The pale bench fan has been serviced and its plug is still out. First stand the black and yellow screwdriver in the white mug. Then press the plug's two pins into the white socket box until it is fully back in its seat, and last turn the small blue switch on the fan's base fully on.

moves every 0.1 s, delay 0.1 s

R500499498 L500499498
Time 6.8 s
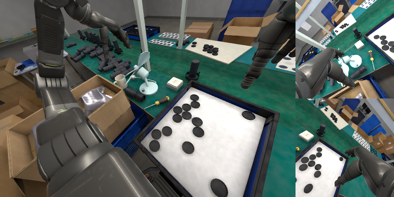C549 R557536301500600500569500573096t515488623i521606624m504606625r487607622l472604602e595503227 L465540358500600500431500428096t515512623i521394624m504394625r487393622l472396602e402551323

hold
Li501500500r500511501l500502501
R500499499 L500498499i502500500m501500500r500542494l502524507
Li502500500m502500500r502563467l506554496
Lr503549448l507560468
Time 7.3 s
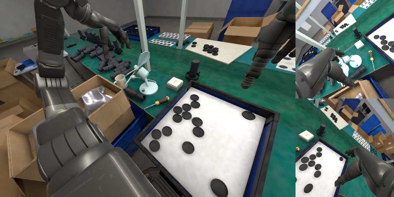C549 R557536301500600500569500573096t515488623i521606624m504606625r487607622l472604602e595503227 L465540358500600500431500428096t515512623i523395624m505394625r487425619l473412608e402551323

Ll505537455
Lr501503481l501510466
Ll500500486
Li500502501r500500495l500499494
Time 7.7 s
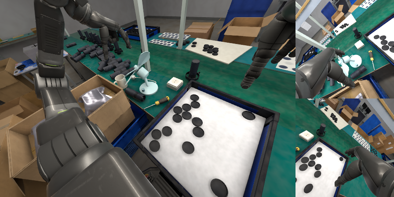C549 R557536301500600500569500573096t515488623i521606624m504606625r487607622l472604602e595503227 L465540358500600500431500428096t515512623i523394624m506394625r490460570l478462563e402551323

L504505499500498501500t500499500i500504501m500501500
L510513499500494502500t500487504i500509503m500507501l501499497
L518526499500489504500t500498501i501503500m500503500l500500499
L525536499499484506500t500496501i501502500m500504500
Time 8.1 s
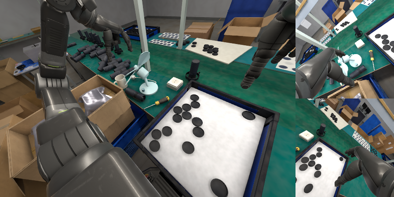C549 R557536301500600500569500573096t515488623i521606624m504606625r487607622l472604602e595503227 L469545358497600499437498422090t515505625i523402626m506398626r490460566l479461559e402551323

L530544500499480508500t500497499i500501499m500504499
L531545500499479508500t500496500i500503500
L532546500499479508500t500497500i500504500m500505500
L532547500499479508500t500496500i500504500m501506501
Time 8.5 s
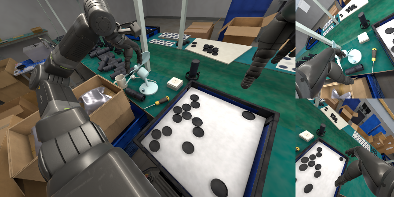C549 R557536301500600500569500573096t515488623i521606624m504606625r487607622l472604602e595503227 L479562358488599495459491409085t515503625i524404626m506402625r490460566l478461559e404545325

L531547500500478508500i500504500e535456517
L531547500500478508500t500496500i500504500m500505500e548457520
L531546501499478508500t500496500i500503500m500504500e559464522
L532546501499478508500t500496500i500504500m500505500e567474522
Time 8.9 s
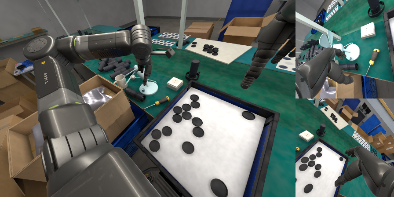C549 R557536301500600500569500573096t515488623i521606624m504606625r487607622l472604602e595503227 L493584359476596487494486401073t515497625i524409626m506410626r490460566l478461559e424524334

L532547500499478507500t500491500i500508500m500505500
L531547500500479507500t500496500i500504500m500505500
L529545501500481507500t500497500i500503500m500505500
L525543501500483506500t500497500i500504500m500505500
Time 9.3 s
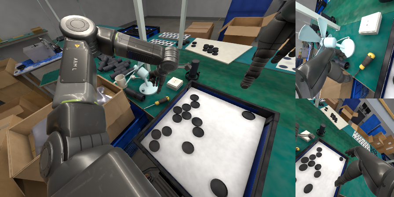C549 R557536301500600500569500573096t515488623i521606624m504606625r487607622l472604602e595503227 L504602359471593479522485403061t515491625i524415626m506415626r490460566l478461559e447520340

L517535500500488504500m500505500
L508525499500494502500t500497500i500504500
L503514499t500496499m500503499
L501507499t501485498i499507499m500508498r500499498l501499499
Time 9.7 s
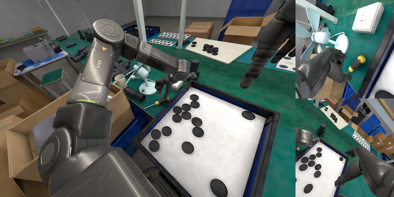C549 R556536300500600500569500573096t515488623i521606624m504606625r487607622l472604602e594503227 L509615359469592474536486408053t515488625i524420626m506420626r490460566l478461559e465526343

L500502499t500499500i500501500m500499500r500499500l501500500
L500500499500500500500i500499500
Lm500496501r500500501l500500501
hold
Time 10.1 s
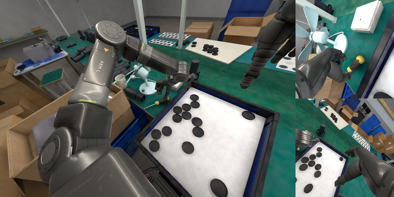C549 R556536300500600500569500573096t515488623i521606624m504606625r487607622l472604602e594503227 L510617360469592474536486408048t515485624i523421626m506421625r490459566l479461559e466527343

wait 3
L500498498
L500497498
hold
L500498498
hold
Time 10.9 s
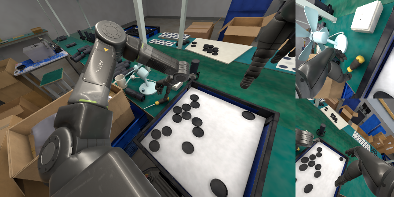C549 R556536301500600500569500573096t515488623i521606624m504606625r487607622l472604602e594503227 L510616359469592474536486408050t515486624i523421626m506421625r490460566l479461560e466527343

hold
L499506499t500498500m500501500
L499513500t500491499i500504499m500504499r500500499l500500499
L499520500t500497500i500502500m500502500r499500500l500501500e503515504
L500522500t500493499i500504500m500504499r500500499l500500499e504517504
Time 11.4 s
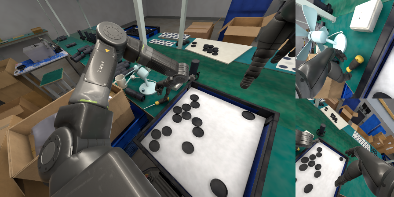C549 R556536301500600500569500573096t515488623i521606624m504606625r487607622l472604602e594503227 L510620359469592474536486408043t515481624i523423625m506423625r490460566l479461559e467530344

L499521499t501483497i499509499m500509498r500500497l500500498e504514503
L499514499t500498500i500501500m500501500r500500501l501500500e505508501
L499509498t500506501m500498501l500500501e502506501
Lt500511502r500500502e502501500
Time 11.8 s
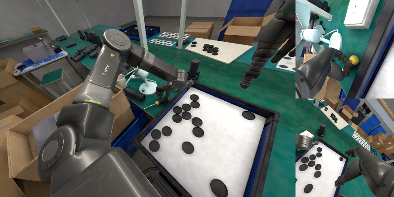C549 R556536300500600500569500573096t515488623i521606624m504606625r487607622l472604602e594503227 L509628359469592474536486408032t515474623i523427625m506427624r490460565l479461559e469534345

hold
Lt500497500i500502500m500503500
R500498498 Lt500489500i500508500m500508500
Lt500486500i500512500m500512500
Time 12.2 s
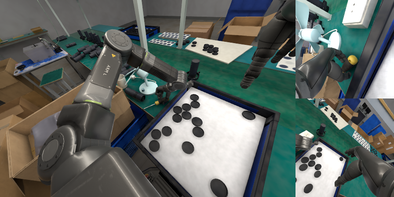C549 R556536300500600500569500573096t515488623i521606624m504606625r487607622l472604602e594503227 L509628359469592474536486408041t515481625i523425625m506426625r490460566l478461559e469533344

Li500512500m500511500
Lt501487496i499505498m500503498r500500499l501500499
Lt503472489i498511496m499508495r500500497l501500497
Lt505460481i498517493m499514492
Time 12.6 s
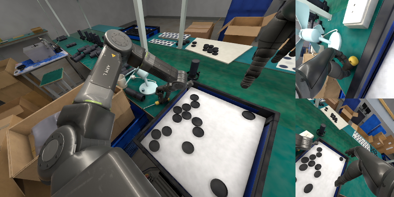C549 R556536300500600500569500573096t515488623i521606624m504606625r487607622l472604602e594503227 L509628359470592474536486408027t515474625i524431626m507433625r490460566l479461559e469533344

Lt505464484r500500497l501500497
Lt505463484i497523493m499519492r500500497
Lt505464484r500500497l501499498
Lr500500497l500500498
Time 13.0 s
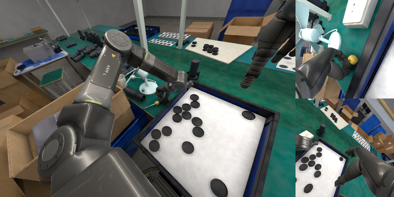C549 R556536300500600500569500573096t515488623i521606624m504606625r487607622l472604602e594503227 L509628359469592474536486408025t515471624i524430625m506432625r490460562l479461556e469533344

hold
L499492499r500499497l500500498
L499481499
L496466500501499499500
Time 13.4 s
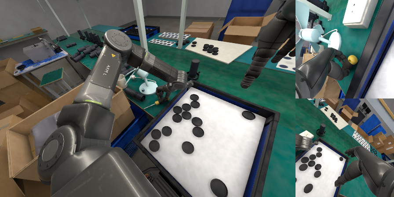C549 R556536300500600500569500573096t515488623i521606624m504606625r487607622l472604602e594503227 L509627359470592474536486408025t515472624i523430626m506433625r490460558l479460553e468532344

L491453501502498498500r499499498l500499499
L482446503503496497500
L474446505505495496500e454481493
L468448506506493495500r500498499l500499499e449486491
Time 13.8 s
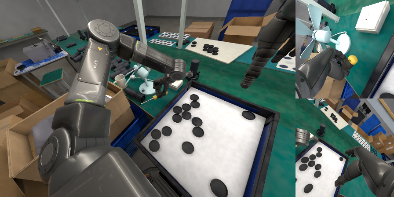C549 R556536300500600500569500573096t515488623i521606624m504606625r487607622l472604602e594503227 L505611360473593476539487409025t515472624i523430626m506433625r490459557l479460552e459524342

L465450507506493495500
L464451508506492495500
L464451509507492495500
L463453511508491494500
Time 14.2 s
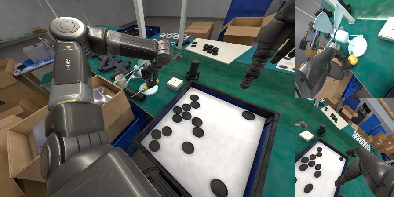C549 R557536301500600500569500573096t515488623i521606624m504606625r487607622l472604602e595503227 L492591364483597482547492412025t515472624i523430626m506433625r490457556l478459551e438520338

L462457516508491494500e459498480
L461462522509489493500e465494478
L460466528510488492500e467499479
L461473534511487491500e468516486
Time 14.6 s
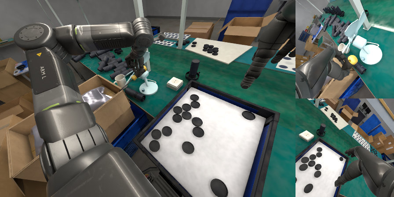C549 R557536300500600500569500573096t515488623i521606624m504606625r487607622l472604602e595503227 L477574371494600492557496418025t515472624i523430626m506433625r490457556l478459551e420519329

L461479539512486490500
L462486543513485490500
L464491545514485490500
L466496547514485490500
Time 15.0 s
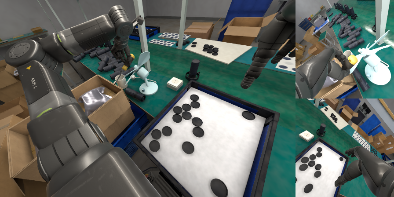C549 R557536301500600500569500573096t515488623i521606624m504606625r487607622l472604602e595503227 L462566387509599508572499430025t515472624i523430626m506433625r490457556l478459551e409528325

L467499547514485490500
L468501548513485490500
L469502549513485490500
L469502549514485489500
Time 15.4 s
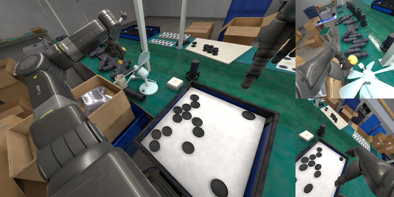C549 R557536300500600500569500573096t515488623i521606624m504606625r487607622l472604602e595503227 L447566410521593530586497448025t515472624i523430626m506433625r490457556l478459551e406537325

L469502548514486490500
L475504539511488492500
L485507524508493495500
L493507511505496498500
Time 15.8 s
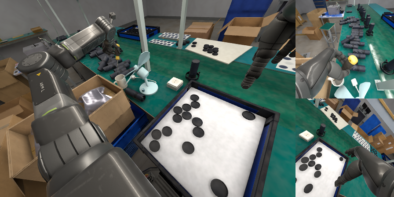C549 R557536300500600500569500573096t515488623i521606624m504606625r487607622l472604602e595503226 L437567426526585547592493463025t515472624i523430626m506433625r490457556l478459551e408535327

L497505504
L499501501501499500500
hold
hold
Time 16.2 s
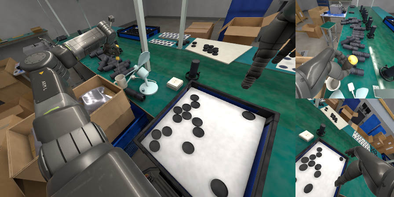C549 R557536300500600500569500573096t515488623i521606624m504606625r487607622l472604602e595503226 L435570430525582551594493466025t515472624i523430626m506433625r490457556l478459551e409536327

L499498499
hold
hold
hold
L499508494
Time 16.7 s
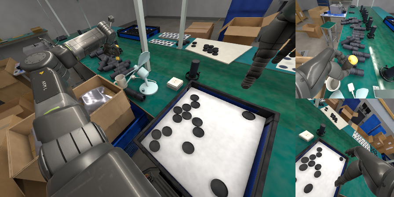C549 R557536300500600500569500573096t515488623i521606624m504606625r487607622l472604602e595503226 L435570430525582551594492466025t515472624i523430626m506433625r490457556l478459551e409536327

L498520490
L496534486
L496540484501500500500
L496544483
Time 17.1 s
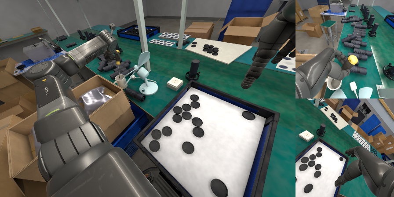C549 R557536300500600500569500573096t515488623i521606624m504606625r487607622l472604602e595503227 L434583426525582552594493466025t515472624i523430626m506433625r490457556l478459551e404549325

L497540484e492553488
L497530487501500500500e495535490
L498518491
L499508495
